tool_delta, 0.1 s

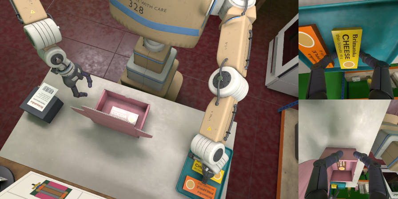R -219 749 329, 24 97 -8, 32 0 95, 26, tips 0 -21 146, 0 21 147. L 302 833 7, 25 96 -12, 44 0 90, 51, tips 0 34 146, 0 -33 146. Base. Camera 854, 6 93 36, 100 -6 0

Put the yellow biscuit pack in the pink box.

R500500500500500500501t500500500i500500501 L498500492500500501485t500493499i500511498
